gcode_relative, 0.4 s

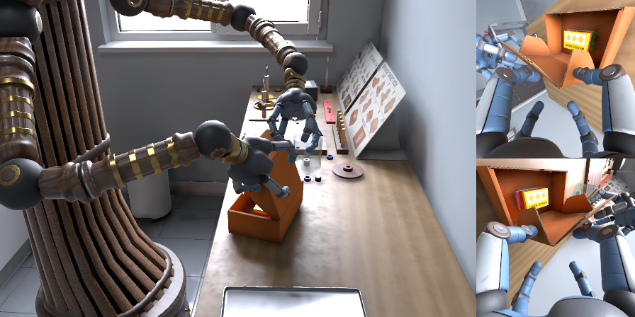R 724 -90 215, 23 74 -63, 66 35 66, 100, tips 0 -61 178, 57 2 178, 0 59 178, -59 0 178. L 723 102 216, 23 -74 -63, -66 35 -66, 91, tips 0 59 179, 52 -2 178, 0 -51 178, -51 0 178. Base. Camera 1074 -1091 799, -37 81 -45, 92 40 -3

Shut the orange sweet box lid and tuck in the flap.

T1 G91 G1 X-13.9 Y0.5 Z-4.6 A-0.3 B-3.8 C2.0 S105.8
T1 M100 (thumb) 0.0 -1.5 0.9
T1 M100 (index) 2.5 -0.1 0.5
T1 M100 (middle) 0.0 2.2 0.0
T1 M100 (ring) -2.2 0.0 0.0
T2 G91 G1 X-14.2 Y-1.8 Z-4.8 A0.3 B-3.5 C-1.8 S93.5
T2 M100 (thumb) 0.0 1.4 0.0
T2 M100 (index) 2.9 0.4 0.3
T2 M100 (middle) 0.0 -1.4 0.1
T2 M100 (ring) -2.5 0.0 0.3
